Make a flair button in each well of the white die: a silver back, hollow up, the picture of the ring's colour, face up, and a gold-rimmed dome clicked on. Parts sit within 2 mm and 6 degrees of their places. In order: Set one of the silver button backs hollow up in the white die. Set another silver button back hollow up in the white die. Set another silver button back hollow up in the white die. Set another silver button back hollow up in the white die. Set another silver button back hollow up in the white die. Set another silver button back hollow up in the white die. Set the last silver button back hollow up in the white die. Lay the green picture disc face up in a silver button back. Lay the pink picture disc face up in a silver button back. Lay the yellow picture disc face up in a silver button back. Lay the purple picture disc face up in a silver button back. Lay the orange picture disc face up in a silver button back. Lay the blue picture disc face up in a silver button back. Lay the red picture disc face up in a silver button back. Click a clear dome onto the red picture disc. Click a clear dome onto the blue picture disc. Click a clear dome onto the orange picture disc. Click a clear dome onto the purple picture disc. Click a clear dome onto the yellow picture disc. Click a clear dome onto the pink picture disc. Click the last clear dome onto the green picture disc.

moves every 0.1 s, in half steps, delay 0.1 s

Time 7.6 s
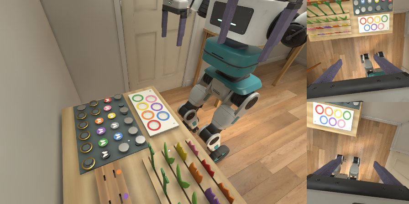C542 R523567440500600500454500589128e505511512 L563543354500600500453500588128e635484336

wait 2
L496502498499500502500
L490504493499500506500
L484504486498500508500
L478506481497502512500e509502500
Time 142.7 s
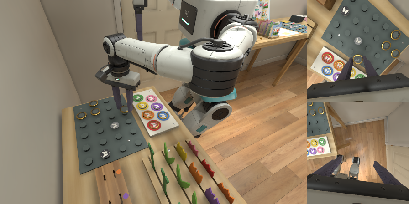C542 R482567458500600500486500599128e490511532 L474611361499600500406499534040e529534309

L590502534
L588500533
L581500529
L570502526
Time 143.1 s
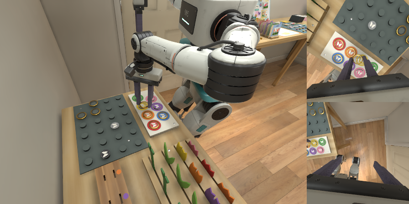C542 R482567458500600500486500599128e490510532 L494611369499600500406499534040e535534306

L549510518
L528518511
L514520504
L504518502
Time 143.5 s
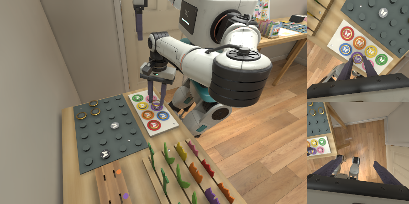C542 R482567458500600500486500599128e490510532 L506613373500600500406500534040e537536305

L500514500
L498508499
hold
hold
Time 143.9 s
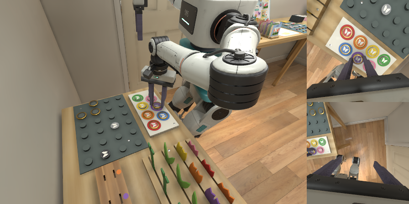C542 R482567458500600500486500599128e490510532 L506616373500600500406500534040e536537305

L500506500
L500510500
L500514500
L500514500
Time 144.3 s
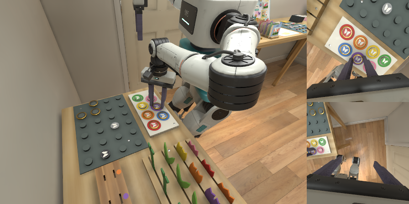C542 R482567458500600500486500599128e490510532 L506617373500600500406500534040e536538305

L500518500e495502502
L500522500e495504502
L500522500e497506501
hold
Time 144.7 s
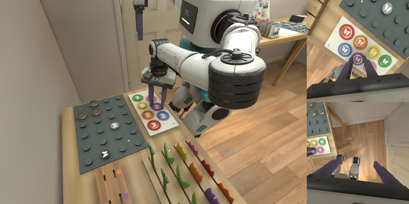C542 R482567458500600500486500599128e490510532 L506618373500600500406500534040e536537305

hold
hold
L500508500500500500510
L500500500500500500508
L500496500
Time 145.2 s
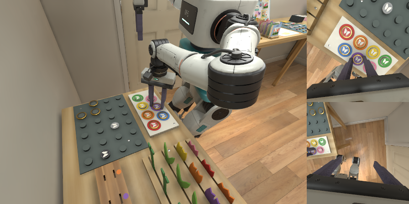C542 R482567458500600500486500599128e490511532 L506618373500600500406500534040e536537305

hold
hold
L500500500
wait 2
L500488500
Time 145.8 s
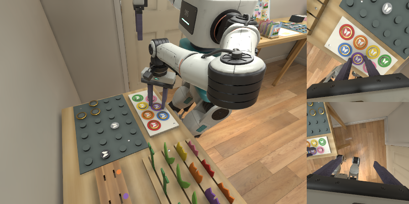C542 R482567458500600500486500599128e490510532 L506617373500600500406500534048e536537305

L496476498500500500503
L478472496
L453474491
L429482487
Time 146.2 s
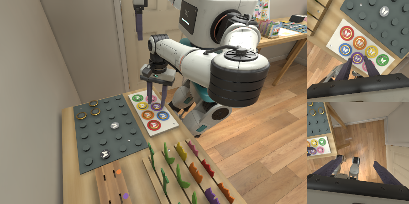C542 R482567458500600500486500599128e490510532 L504613372500600500406500534048e536535305

L410492484
L404500484e460492523
L404502484
L403500481
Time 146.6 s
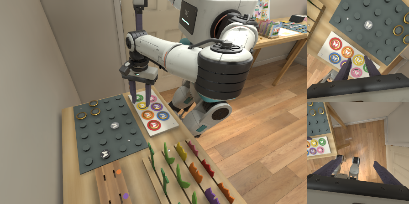C542 R482567458500600500486500599128e490511532 L486611369501600500406501534051e529534309

L403500481
L405500482
L404500484
L402500483
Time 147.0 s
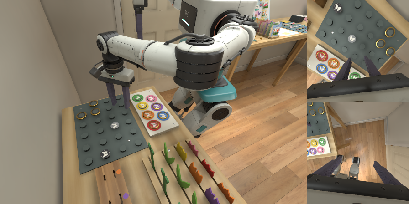C542 R482567458500600500486500599128e490511532 L462611365501600500406501534051e517535318

L402500483
L403502481
L405502482
L413500483
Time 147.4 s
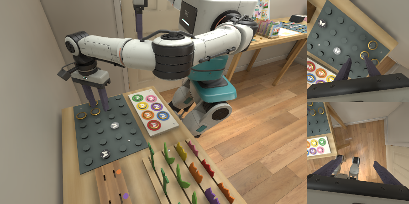C542 R482567458500600500486500599128e490511532 L443611361501600500406501534051e509536327

L425502487
L447510491
L468518494
L485516495
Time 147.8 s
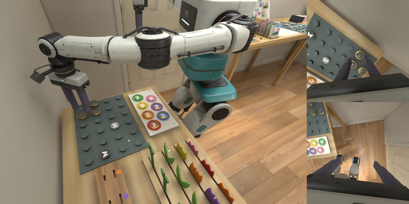C542 R482567458500600500486500599128e490511532 L427611359501600500406501534051e499538341

L495510497
hold
hold
L500500500
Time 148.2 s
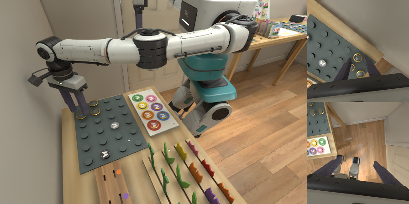C542 R482567458500600500486500599128e490511532 L425614358500600500406500534051e498540343

hold
L500502500
L500516500
L500532500
L499528502
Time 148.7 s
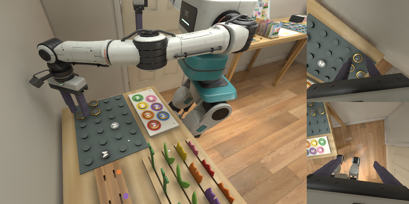C542 R482567458500600500486500599128e490511532 L425617358500600500406500534051e498541343

L499514502
L500504500
hold
L501500498500500500478
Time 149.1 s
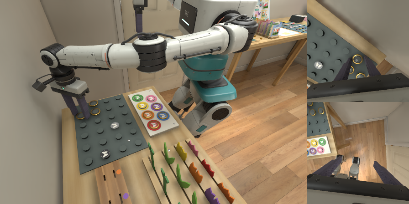C542 R482567458500600500486500599128e490511532 L425619358500600500406500534051e498542344

L500500500
hold
hold
hold
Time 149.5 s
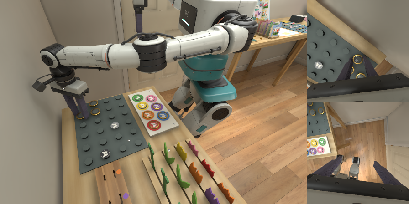C542 R482567458500600500486500599128e490511532 L425619358500600500406500534040e498542344

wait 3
L500482500
L503466499
L520462505
Re500498500 L543472511e526472450
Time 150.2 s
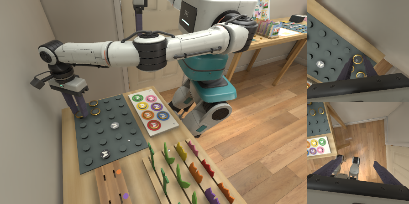C542 R482567458500600500486500599128e490511532 L426614358500600500406500534040e500539341

L567482514
L584490519
L589496522
L589500522
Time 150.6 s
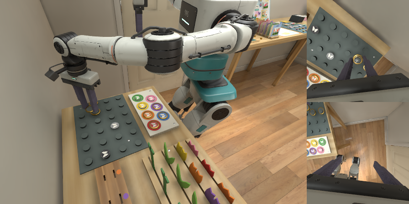C542 R482567458500600500486500599128e490511532 L441611362499600499406499534040e509535326

L591502523
L592500521
L590500520
L589500522
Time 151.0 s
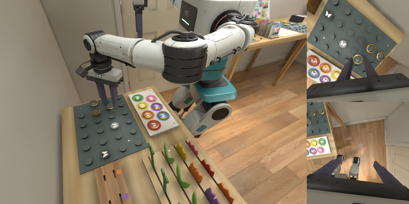C542 R482567458500600500486500599128e490511532 L461611367499600499406499534040e519534317

L589500522e535492472
L587500521
L579500520
L568502516
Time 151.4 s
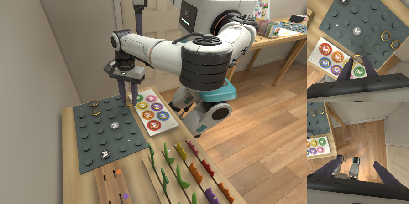C542 R482567458500600500486500599128e490510532 L480611371499600500406499534040e526533311

L548510511
L530518507
L514520504
L504518502
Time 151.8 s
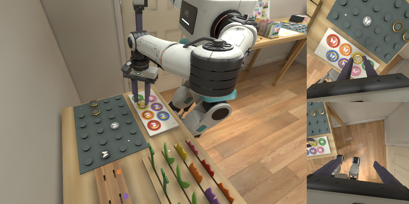C542 R482567458500600500486500599128e490510532 L490613374500600500406500534040e528535310

L500514500
L498508499
hold
L500502500
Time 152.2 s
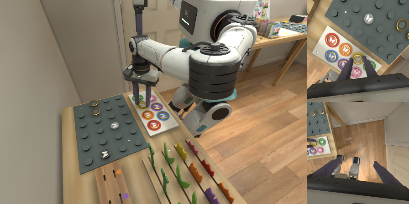C542 R482567458500600500486500599128e490510532 L489616374500600500406500534040e528536310

hold
hold
L500504500
L500508500
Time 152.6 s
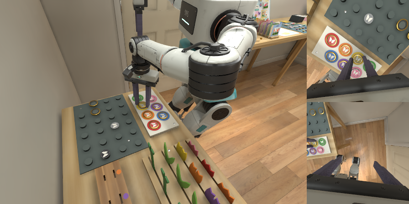C542 R482567458500600500486500599128e490510532 L490616374500600500406500534040e527536310

L500512500
L500514500
L500518500
L500522500
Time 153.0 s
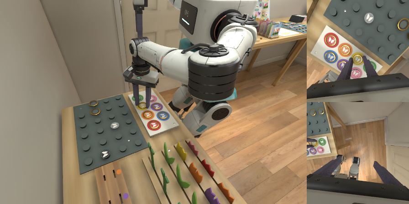C542 R482567458500600500486500599128e490510532 L490617374500600500406500534040e527537310

L500522500
hold
hold
hold
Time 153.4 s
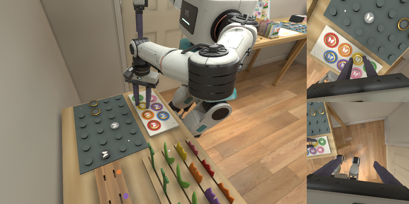C542 R482567458500600500486500599128e490510532 L490618374500600499406500534040e527537310

L500508500501500498510
L500500500501500498508
L500498500
hold
hold
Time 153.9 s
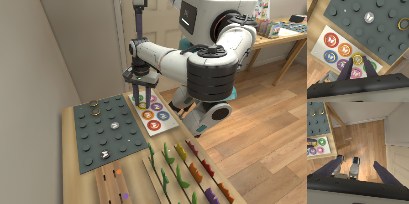C542 R482567458500600500486500599128e490511532 L490618374501600500406501534040e527537310

hold
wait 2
L500486500
L496474500500500500503
L476472495e493480506
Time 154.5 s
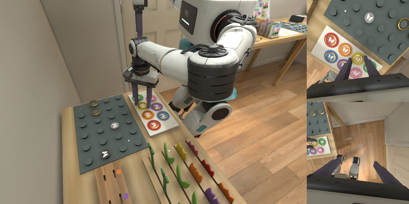C542 R482567458500600500486500599128e490510532 L490615374500600500406500534048e527536310

L451476492
L425484487
L407492483
L398498481
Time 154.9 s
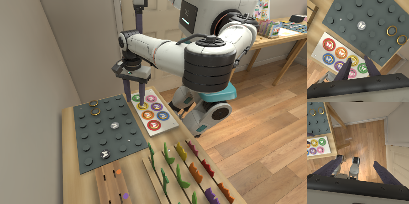C542 R482567458500600500486500599128e490510532 L479611372500600500406500534051e524533312

L398500481
L398500483
L398500481
L408502483
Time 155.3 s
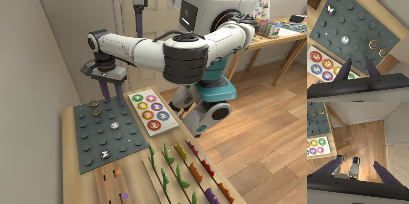C542 R482567458500600500486500599128e490510532 L454611367501600500406501534051e511535323

L423502486
L443508489
L466516493
L484516497
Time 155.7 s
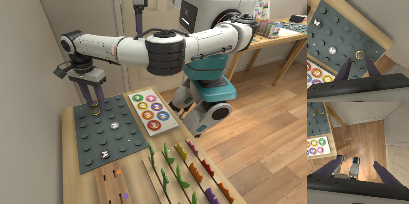C542 R482567458500600500486500599128e490510532 L439612364501600500406501534051e505537331

L496510500
hold
hold
hold
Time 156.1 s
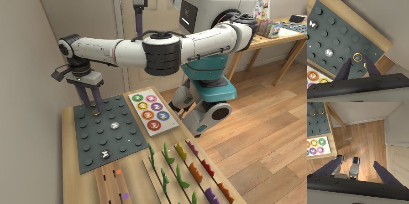C542 R482567458500600500486500599128e490510532 L438614364501600500406501534051e505538332

L498518499
L498532499
L500528500
L500514500
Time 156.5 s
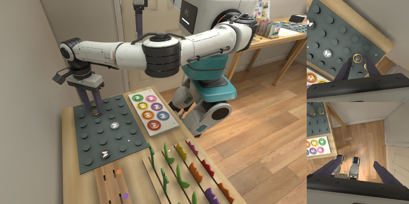C542 R482567458500600500486500599128e490510532 L438618364501600500406501534051e505540332

hold
hold
L500500500500500500478
hold
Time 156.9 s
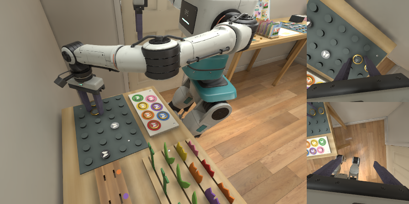C542 R482567458500600500486500599128e490510532 L438619364500600500406500534051e505540332

hold
hold
hold
hold
L500482500e502484496
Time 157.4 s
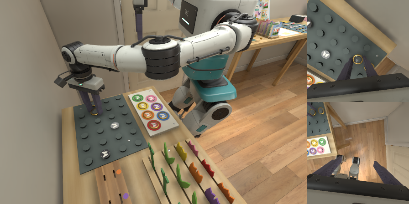C542 R482567458500600500486500599128e490510532 L438619364500600500406500534040e505540332

L504466502
L523462507
L547470518
L573482528
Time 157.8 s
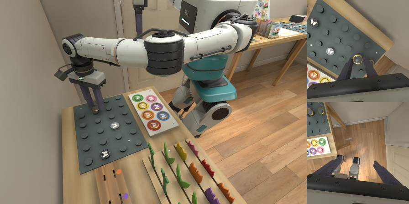C542 R482567458500600500486500599128e490510532 L442613366500600500406500534040e506536330

L592490534
L600496536
L601500534
L600500536e528494473
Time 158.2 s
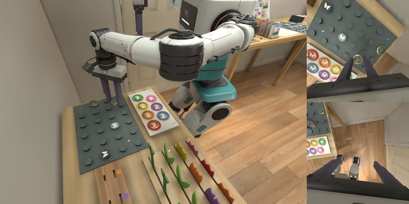C542 R482567458500600500486500599128e490510532 L462611373499600499406499534040e514534321

L600500536e523492480
L600500536501500498500e522492482
L599502538
L590502534
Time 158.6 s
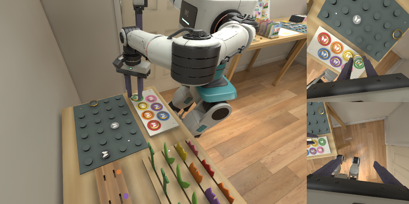C542 R482567458500600500486500599128e490510532 L484611381499600500406499534040e519532316

L575502529
L554510521
L532516513
L515520505
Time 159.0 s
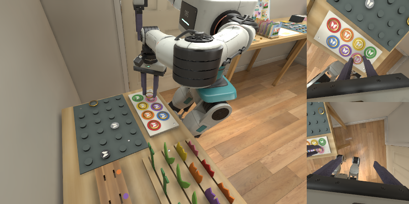C542 R482567458500600500486500599128e490511532 L499613386500600500406500534040e520534315

L505518503
L500514500
L498508499
L498504499
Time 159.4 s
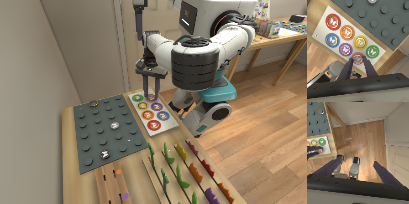C542 R482567458500600500486500599128e490511532 L499616387500600500406500534040e520535315

hold
hold
L502500501
hold
hold
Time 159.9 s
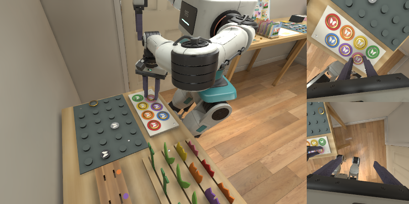C542 R482567458500600500486500599128e490511532 L499616387500600500406500534040e520536315

hold
L500504500
L500510500
L500514500
L500514500
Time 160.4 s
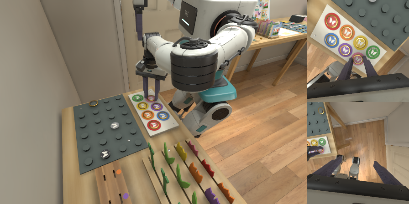C542 R482567458500600500486500599128e490511532 L499617387500600500406500534040e520536316

L500518500
L500522500
L500522500
hold
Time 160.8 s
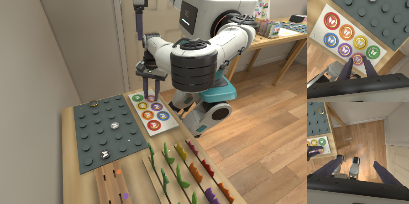C542 R482567458500600500486500599128e490511532 L499618387500600500406500534040e519537316

hold
L500508500500500500510
L500500500500500500508
L500498500
L500498500
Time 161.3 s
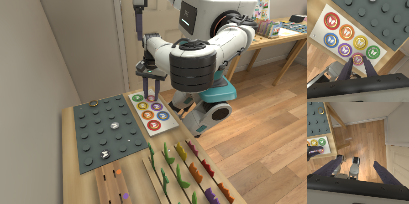C542 R482567458500600500486500599128e490511532 L499618387500600500406500534040e519537316

hold
hold
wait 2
L500488500
L496474498500500500503
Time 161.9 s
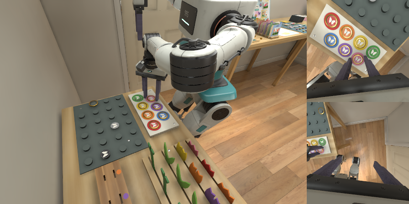C542 R482567458500600500486500599128e490511532 L499617387500600500406500534048e520536316

L479470497e500478500
L456476495
L431484492
L415494489
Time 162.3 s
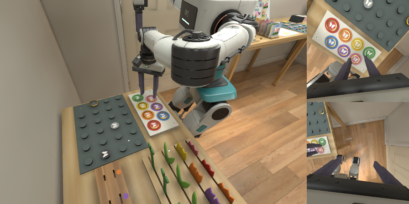C542 R482567458500600500486500599128e490510532 L493611386500600500406500534051e518533317

L407498487
L407500487
L407500487
L406500489e469498534
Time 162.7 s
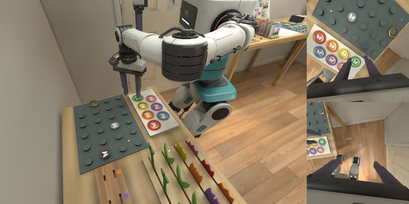C542 R482567458500600500486500599128e490510532 L475611383501600500406501534051e514533321

L406500489e467500537
L407500487e469504538
L407502487e465508546
L408502488e465508550
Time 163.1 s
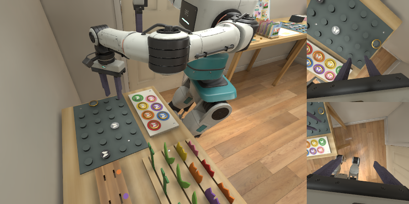C542 R482567458500600500486500599128e490510532 L454611381501600500406501534051e507534329

L417500490e471506548
L429502491e473504549
L448510493e483508536
L469516496
